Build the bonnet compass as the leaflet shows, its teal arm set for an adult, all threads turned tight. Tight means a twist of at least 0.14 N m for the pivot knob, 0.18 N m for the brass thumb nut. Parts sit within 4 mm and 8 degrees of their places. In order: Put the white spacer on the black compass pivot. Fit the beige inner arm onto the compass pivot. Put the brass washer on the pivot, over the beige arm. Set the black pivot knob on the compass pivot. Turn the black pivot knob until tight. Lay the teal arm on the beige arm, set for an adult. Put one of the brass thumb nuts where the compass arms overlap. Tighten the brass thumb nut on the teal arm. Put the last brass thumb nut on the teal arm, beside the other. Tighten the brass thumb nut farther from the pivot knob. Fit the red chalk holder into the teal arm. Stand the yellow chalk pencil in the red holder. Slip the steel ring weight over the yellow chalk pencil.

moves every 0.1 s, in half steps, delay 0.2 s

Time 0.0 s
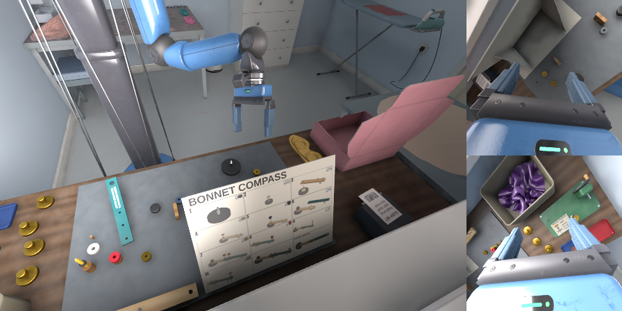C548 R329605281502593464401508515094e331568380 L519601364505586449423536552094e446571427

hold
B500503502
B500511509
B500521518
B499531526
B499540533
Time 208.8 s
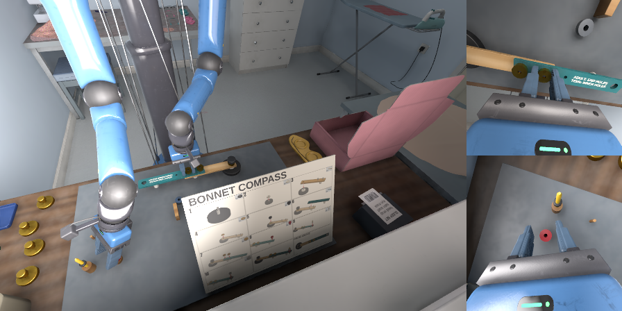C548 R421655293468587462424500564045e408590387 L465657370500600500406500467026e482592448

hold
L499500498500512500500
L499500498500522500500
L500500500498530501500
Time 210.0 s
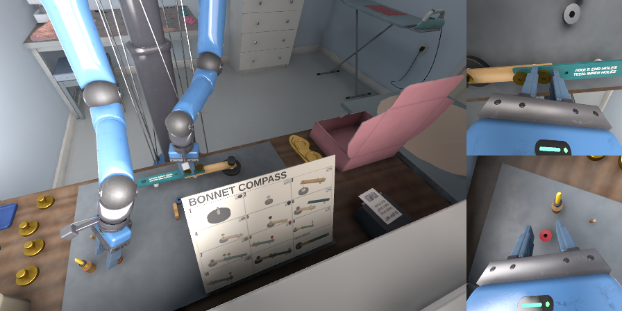C548 R421655293468587462424500564045e408590387 L465657370499600500400499495027e482592447

hold
L502496499
L502486499
L501476502
L502468509499500498500
L506466516496498498505
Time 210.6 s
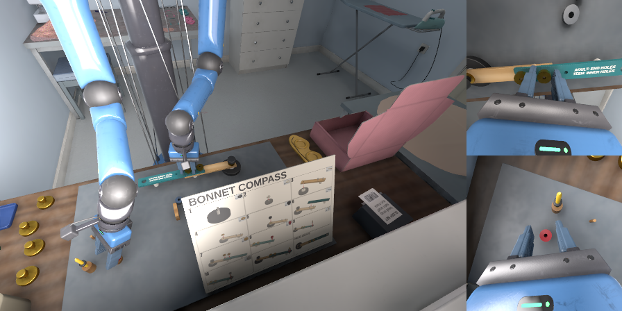C548 R421655293468587462424500564045e408590387 L465656369499600500400499496033e482592448

L513468528486490499500
L523470539475482498500
L529470549465476496500
L530470553459472493500
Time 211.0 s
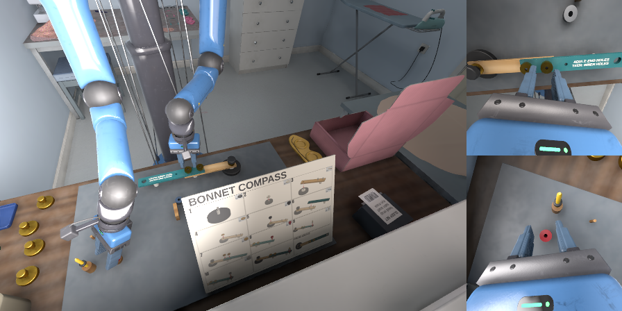C548 R421655293468587462424500564045e408590387 L467649373500600495400500493035e483593454

L531472552457470490500
L530474548458474488500
L528476545471480491500
L524480540482486494500
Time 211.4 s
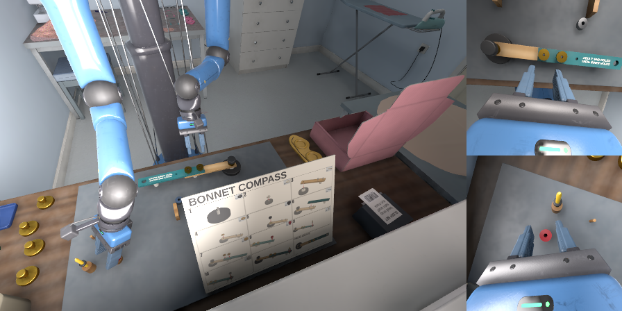C548 R421655293468587462424500564045e408590387 L473642384509594467404500473038e489595480

L516488531490494495500
L510494521
L505496509500500500500
hold
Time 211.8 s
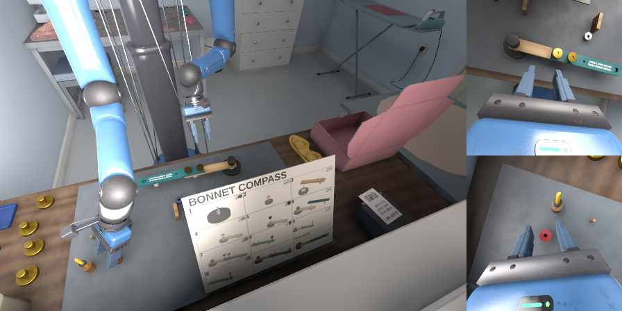C548 R421655293468587462424500564045e408590387 L478638393518587454407500463038e496592494

hold
R505514503
R508526506
R505526503
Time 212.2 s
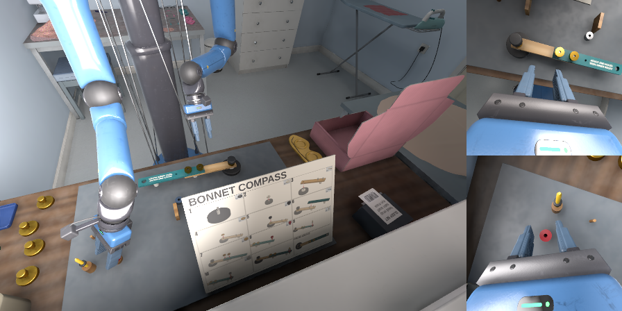C548 R421655293468587462424500564045e408590387 L479637394518587454407500463038e496591496

R501522502
R501514502
hold
hold
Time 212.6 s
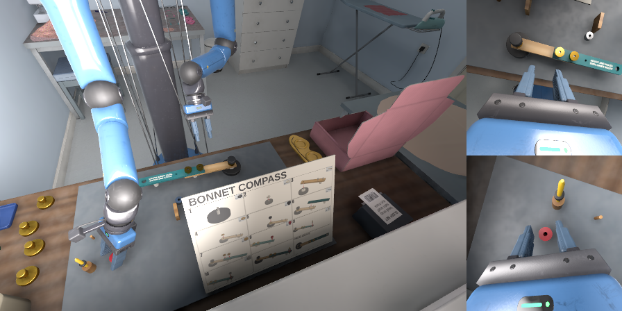C548 R422661293468587462424500564045e409590386 L479637394518587454407500463038e496591496

R498498501500500500474
hold
R500500500
hold
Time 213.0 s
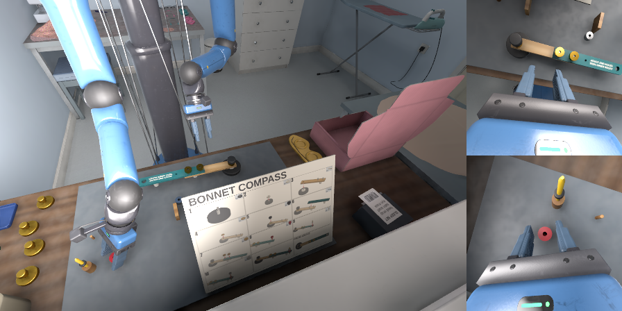C548 R422661294468587462424500564045e408590386 L479637394518587454407500463038e496591496

hold
hold
hold
hold
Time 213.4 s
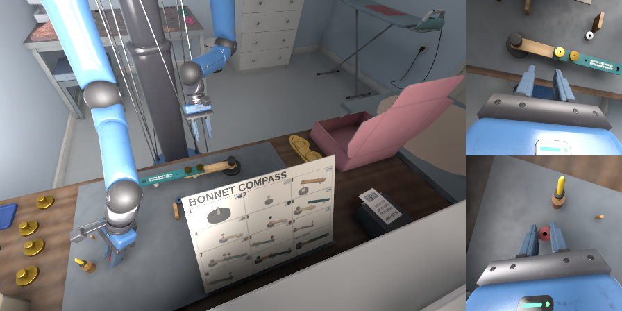C548 R422661294468587462424500564026e409590386 L479637394518587454407500463038e496591496

R500484500
R500470503500500500490
R499464508
R501462520
R505468549500494500500
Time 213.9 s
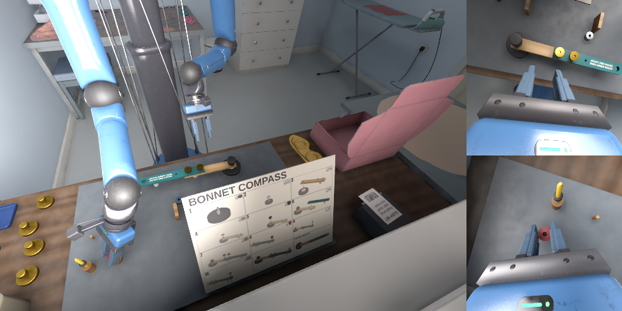C548 R422657294468587462424500564026e408590387 L479637394518587454407500463038e496591496

R507476579500488500500
R508484596500480500500
R510488604500474500500
R510492607500472500500
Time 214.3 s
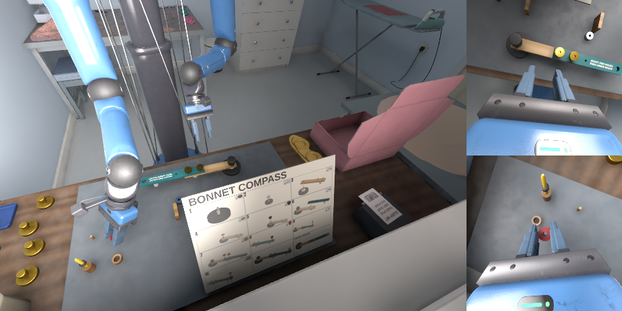C548 R423651307471587460419500559026e404593398 L479637394518587454407500463038e496591496

R510494607500470500500
R510494607500470500500
R512492606500470500500
R512494606500470500500
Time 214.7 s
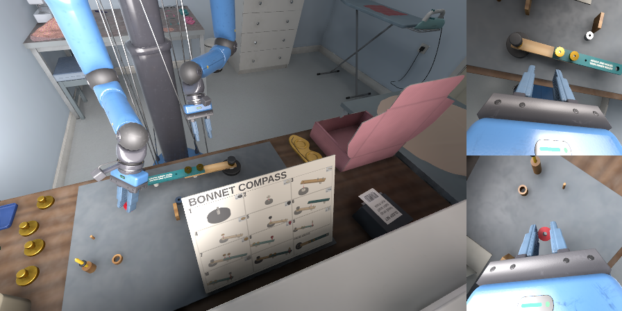C548 R425649330480587454408500540026e392595420 L479637394518587454407500463038e496591496

R510496604500474500500
R508500593502482499500
R506504574502490499500
R505510549501494502500 L500500500
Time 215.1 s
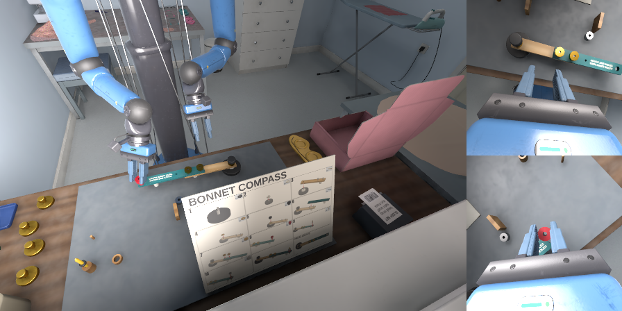C548 R427647353490586450402500521026e375591434 L479637394518587454407500463038e496591496

R504514526501498502500
R502510511
hold
hold
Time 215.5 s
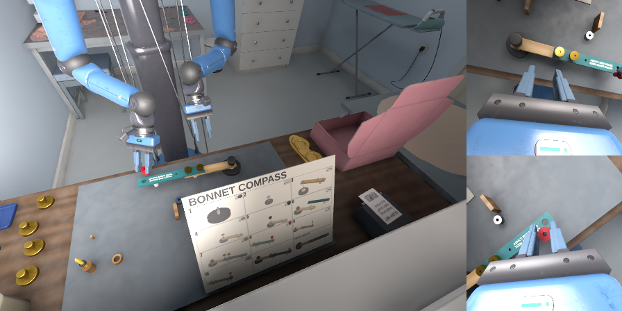C548 R428649363491586451402500518026e366588433 L479637394518587454407500463038e496591496

hold
hold
hold
hold
R499500490505500503500
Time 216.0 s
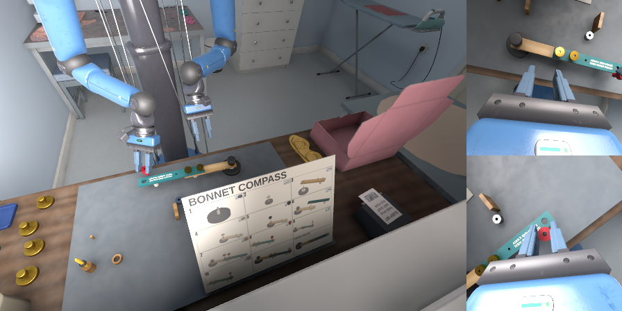C548 R428649363491587451402500518026e366588433 L479637394518587454407500463038e496591496

R499500480513500510500
R498500473520500517500
R497502471523500520500
R496506477517500514500
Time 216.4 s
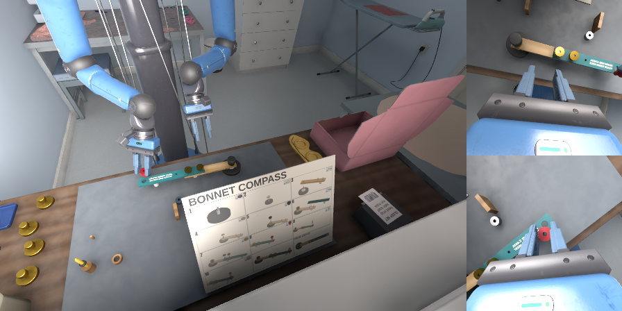C548 R428649360487589457402494517026e370589433 L479637394518587454407500463038e496591496

R497506484509500508500
R499504493
hold
hold
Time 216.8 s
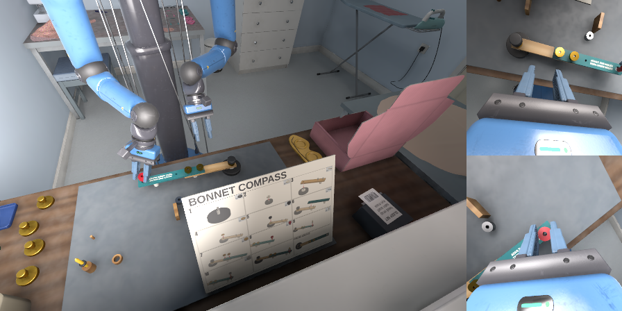C548 R427651355478592467403483516026e380593428 L479637394518587454407500463038e496591496

hold
R500500500
R500502500
R500504500
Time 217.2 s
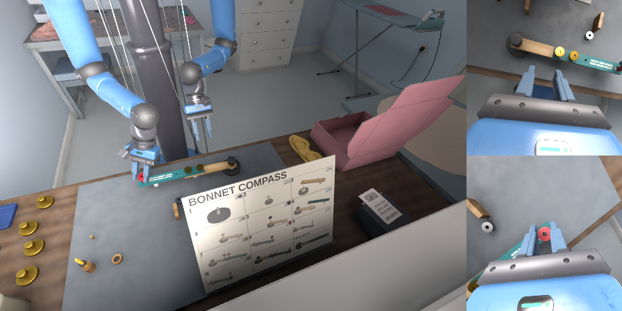C548 R427651355478592466403483516026e381593428 L479637394518587454407500463038e496591496

R500506500
R500504500
R502502499499500498500
R503502497496500495500
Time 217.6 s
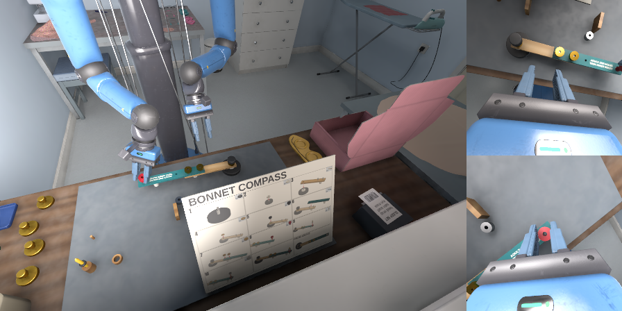C548 R427652355478592466403483516026e381593428 L479637394518587454407500463038e496591496

R502502499492500494500
R498500501487500490500
R497498503485500489500
R497498503485500489500
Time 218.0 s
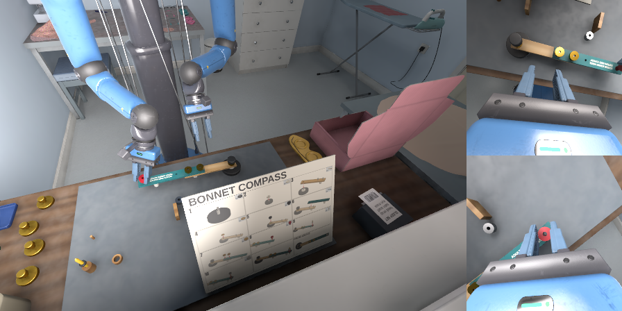C548 R428652355482591462402487517026e379592429 L479637394518587454407500463038e496591496

R497500503487500488500
R498502504488500489500
R498504504492500494500
R498506501
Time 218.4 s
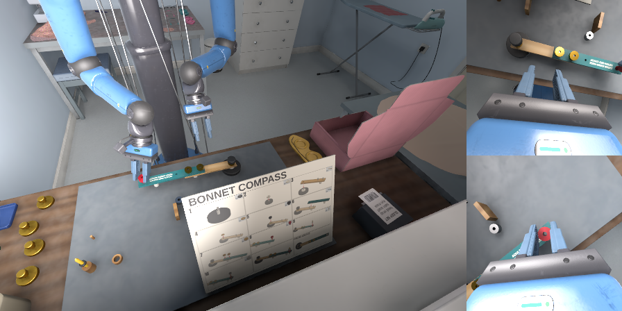C548 R427652356490588453402498518026e373590434 L479637394518587454407500463038e496591496

R500508500
R500510500
R500510500
R500508500
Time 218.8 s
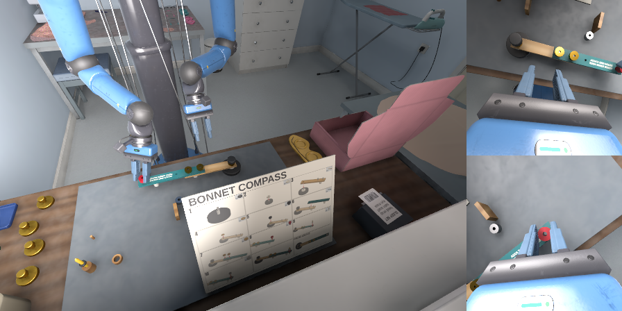C548 R427654356491587451402500518026e371589435 L479637394518587454407500463038e496591496

R500508500
R500506500
hold
hold
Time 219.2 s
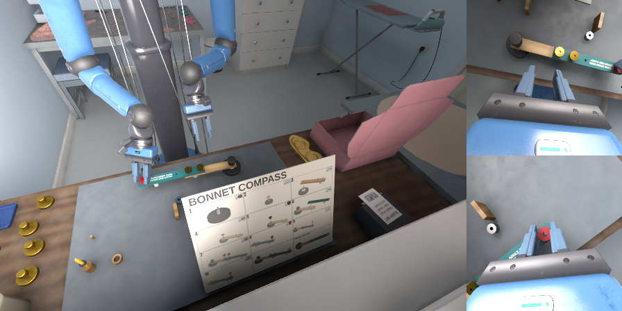C548 R427656356491587451402500518026e371589435 L479637394518587454407500463038e496591496

R500502497
R502500493
R502500490
R502500490
R503500492
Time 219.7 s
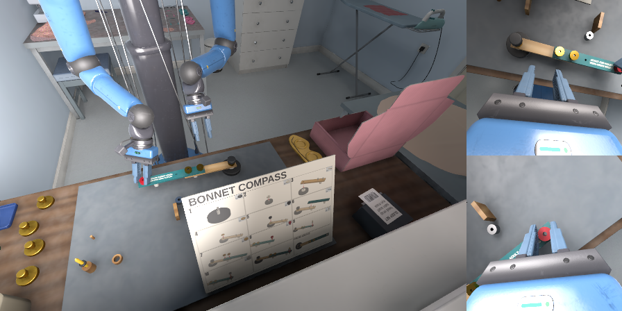C548 R427656355491587451402500518026e373590434 L479637394518587454407500463038e496591496

R502500493500500500512
R502500496
hold
hold
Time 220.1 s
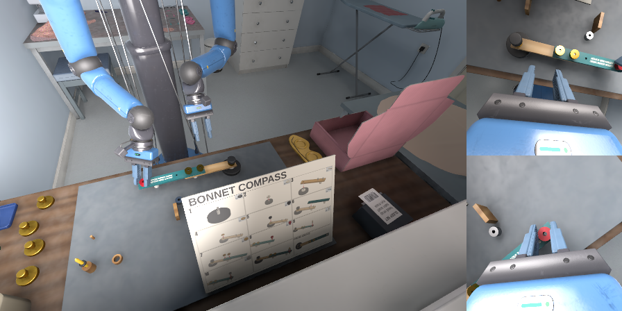C548 R428656354491587451402500518026e374590434 L479637394518587454407500463038e496591496

hold
hold
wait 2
R500496500
R500486500
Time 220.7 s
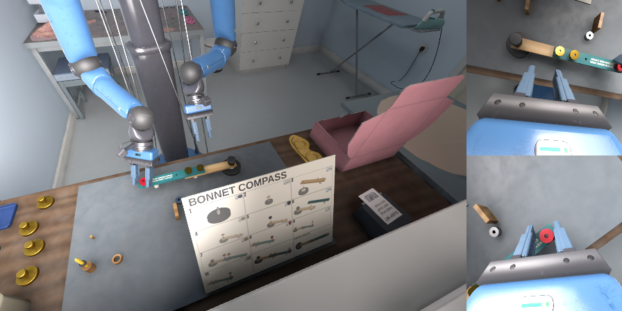C548 R428656353491587451402500518038e374590434 L479637394518587454407500463038e496591496

R499474498
R495466485
R488462468500502500500
R482464439500508500500
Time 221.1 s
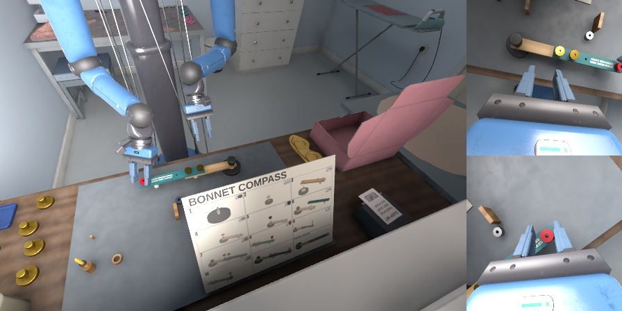C548 R427652353491587451402500518038e373590434 L479637394518587454407500463038e496591496

R474468414500516500487
R468472401498524501500
R467474400498528501500
R467476400500528500500
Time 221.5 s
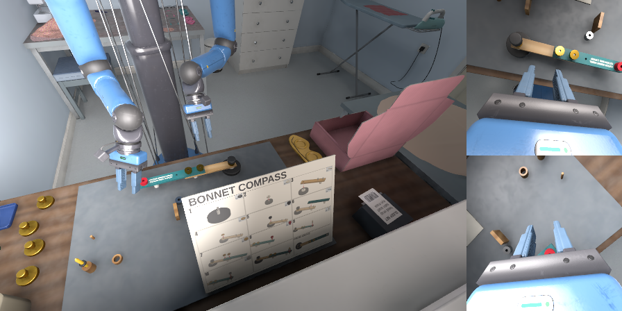C548 R423644338487587452404500526038e382592433 L479637394518587454407500463038e496591496

R464474399500528500500
R465474401498530501500
R468476401498530501500
R468478401500528500500
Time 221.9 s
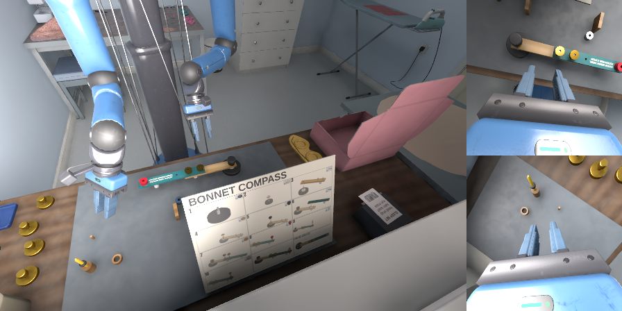C548 R414638313476587456413500549025e397595412 L479637394518587454407500463038e496591496

R469484405500524500500
R474500420498516501500
R481514440498508501500
R490520467
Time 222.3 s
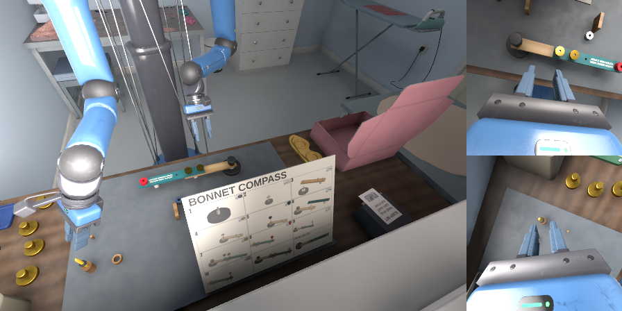C548 R408635294469587461422500563025e402593395 L479637394518587454407500463038e496591496

R497520487
R499512498500500500500
hold
R501500502
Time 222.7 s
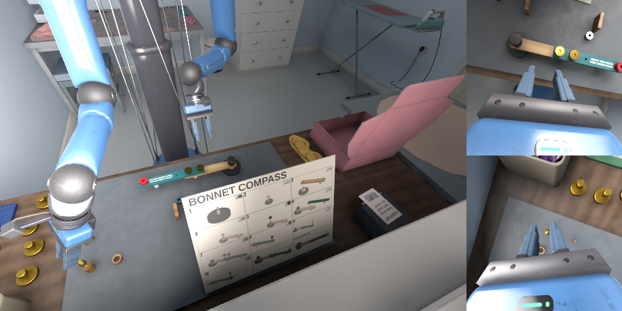C548 R406639287468587462424500565025e403590387 L479637394518587454407500463038e496591496

hold
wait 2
R500512500
R500526500
R498538501
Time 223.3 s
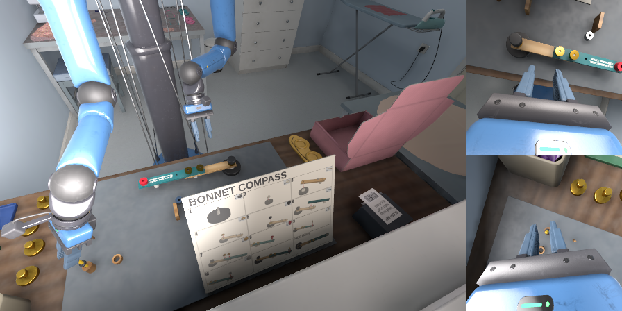C548 R406640288468587462424500565025e403590387 L479637394518587454407500463038e496591496

R497544500
R497536500
R498524501
hold
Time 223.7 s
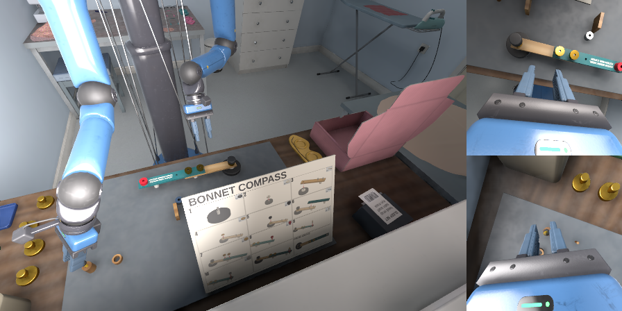C548 R406647288468587462424500565025e403590387 L479637394518587454407500463038e496591496

hold
hold
R500500500500500500481
hold
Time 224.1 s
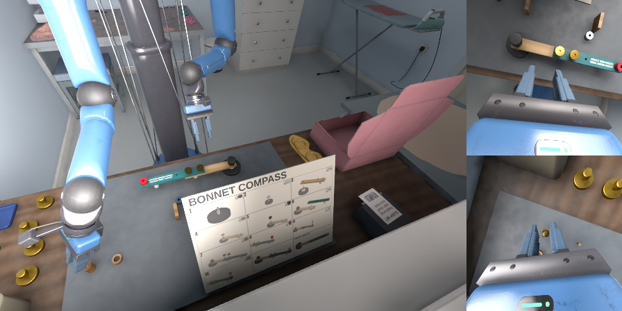C548 R406650288468587462424500565025e403590387 L479637394518587454407500463038e496591496

hold
hold
hold
hold
hold
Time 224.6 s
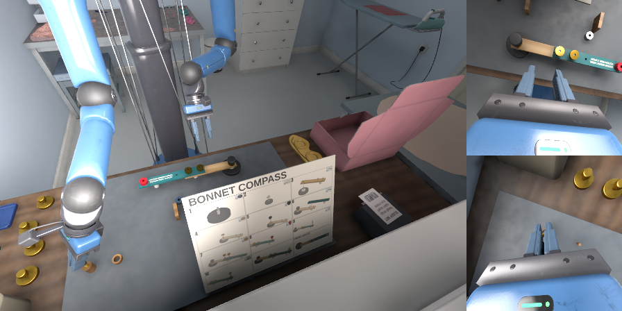C548 R406651288468587462424500565007e403590387 L479637394518587454407500463038e496591496

R500500500500500500497
hold
hold
R500486500
R500470500
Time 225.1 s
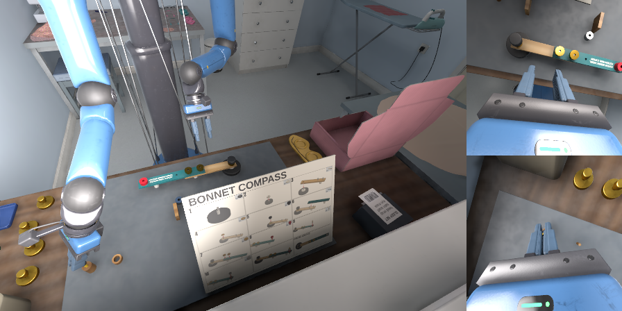C548 R406651288468587462424500565006e403590387 L479637394518587454407500463038e496591496

R500458500
R501454504
R507460520500498500500
R514470541500496500500
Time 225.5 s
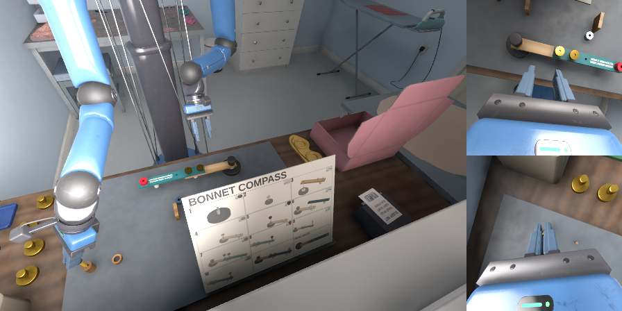C548 R406644288468587462424500565006e403590387 L479637394518587454407500463038e496591496

R521478564500490500500
R527482584500482500500
R531486595500476500500
R532490596500474500500
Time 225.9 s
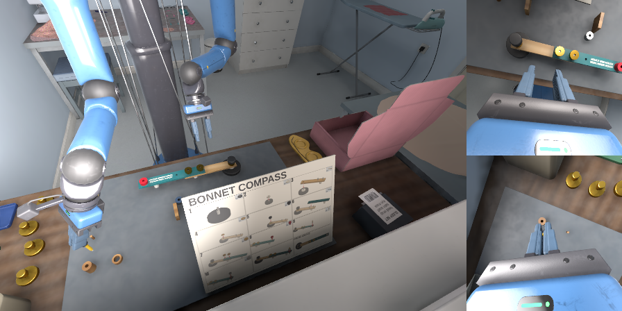C548 R409637299470587460420500560006e402593396 L479637394518587454407500463038e496591496

R531494595500472500500
R531494595500472500500
R534494595500472500500
R534492595500472500500
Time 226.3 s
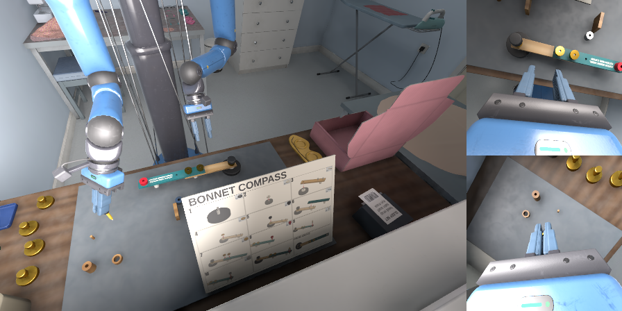C548 R416635320479586454409500542006e395595416 L479637394518587454407500463038e496591496

R532494593500474500500
R531496592502476499500
R525500579502484499500
R521506561500492500500
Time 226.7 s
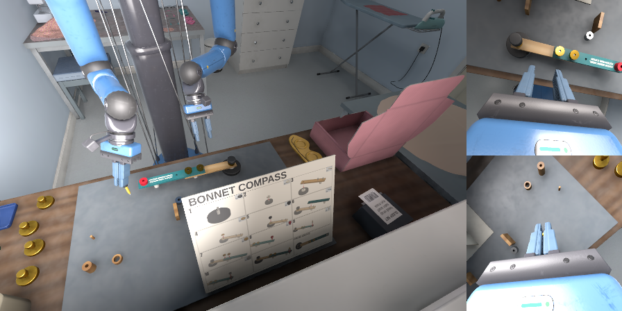C548 R424633344489586451402500521006e380592434 L479637394518587454407500463038e496591496

R514512541
R508512522
hold
R501502502502500499500
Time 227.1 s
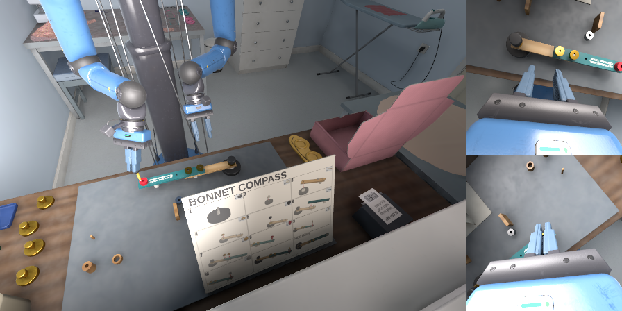C548 R427635353491586450402500518006e373590435 L479637394518587454407500463038e496591496

hold
hold
hold
R500502500
R500506503501500502500
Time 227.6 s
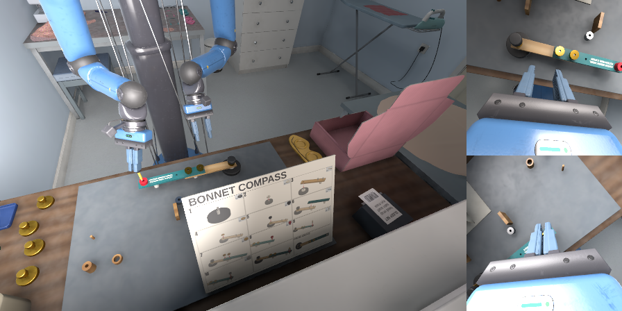C548 R427635354492586451402500518006e372590435 L479637394518587454407500463038e496591496

R500510506
R500510503
R498512501
R500512500
